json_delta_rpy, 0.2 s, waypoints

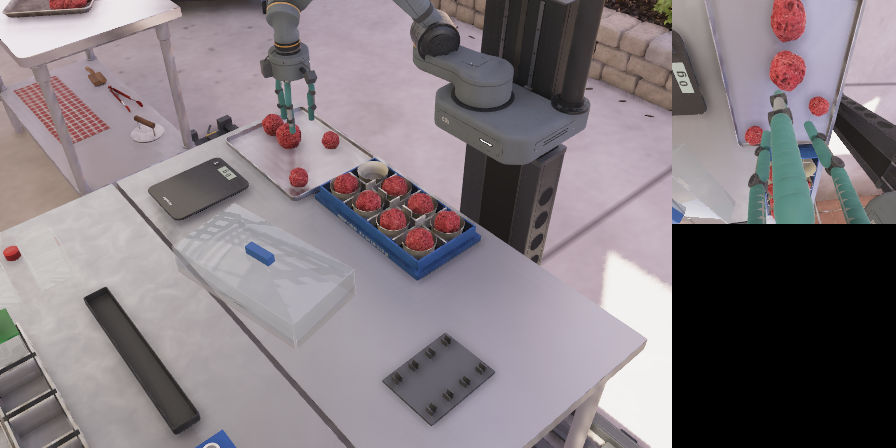R 391 -337 122, -1 1 -100, -75 -67 0, 69. Base. Camera 1223 944 1092, -44 -60 -66, -78 62 -5

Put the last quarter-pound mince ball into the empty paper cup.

{"arm": {"position": {"x": -9.3, "y": -96.8, "z": -4.7}, "rotation": {"roll": -0.6, "pitch": -0.1, "yaw": -0.1}}, "base": {"forward": 0.1, "left": 0.6, "turn_left": 0.0}}
